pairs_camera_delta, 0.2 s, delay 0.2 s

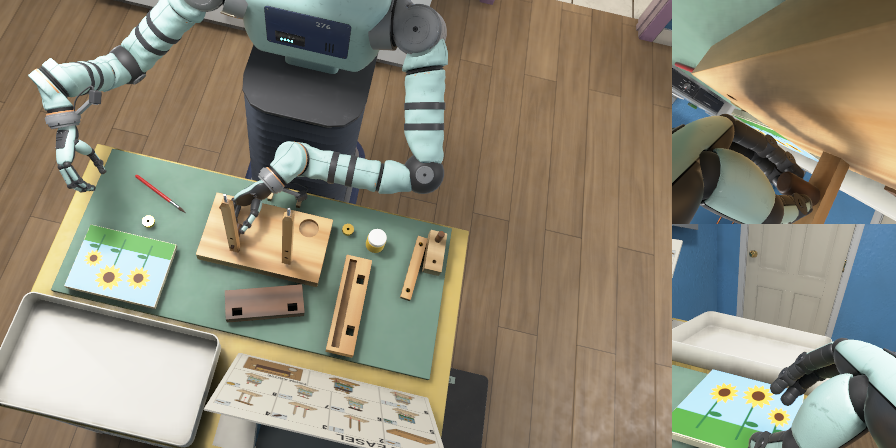R -498 -95 1233, 46 62 63, -34 78 -52, 33, tips 13 16 104, 20 62 105, 6 62 105. L -218 10 1321, -24 89 -38, 92 7 -39, 10, tips 13 -27 104, 20 -51 106, 5 -48 105. Base. Camera 1312, 9 -40 -91

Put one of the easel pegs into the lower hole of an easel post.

R: position x=+0 y=+0 z=+0 grip=+1 thumb thumb_x=+0 thumb_y=+0 thumb_z=+0 middle middle_x=+0 middle_y=+1 middle_z=+0 | L: position x=+0 y=+1 z=-1 grip=+3 thumb thumb_x=+0 thumb_y=+1 thumb_z=+0 index index_x=+0 index_y=-2 index_z=+0 middle middle_x=+0 middle_y=-2 middle_z=+0 | base forward=+0 left=+0 turn_left=+0.0
